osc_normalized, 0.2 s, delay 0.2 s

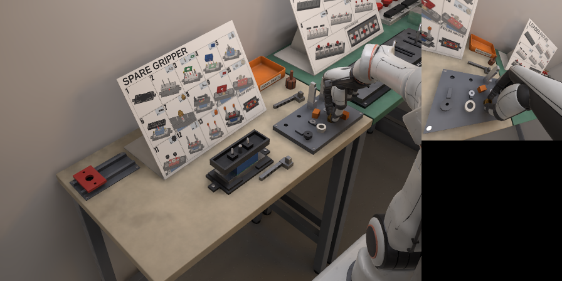R 459 -274 45, 1 0 -100, 88 -48 1, 1, tips 21 50 177, 22 82 178, 9 61 100, -14 57 89, -30 56 80. Base. Camera -168 690 942, 58 -46 -67, -65 -76 -4

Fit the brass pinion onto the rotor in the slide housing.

[0.001, 0.000, 0.012, 0.000, 0.000, 0.000, 1.00, 0.000, 0.000, 0.000, 0.000, 0.000, 0.000, 0.000, 0.002, -0.020, 0.001, 0.001, -0.017, -0.004, 0.006, -0.015, 0.000, 0.000, 0.000]
